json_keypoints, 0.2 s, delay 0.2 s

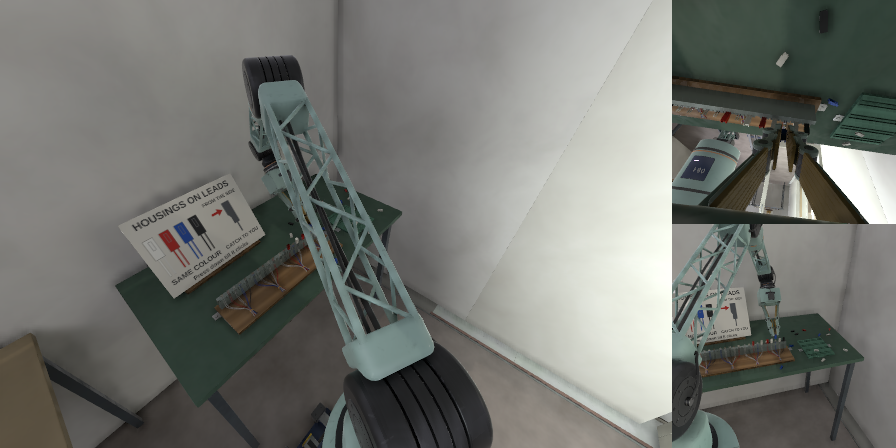R 680 -425 115, -64 2 -77, 0 -100 -2, 10. Camera 35 145 820, 49 -58 -65, -76 -64 0
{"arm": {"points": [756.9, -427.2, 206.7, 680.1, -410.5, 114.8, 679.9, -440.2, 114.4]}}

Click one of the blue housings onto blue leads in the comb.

{"arm": {"points": [756.8, -428.0, 197.5, 680.3, -415.6, 105.3, 680.1, -435.7, 105.0]}}
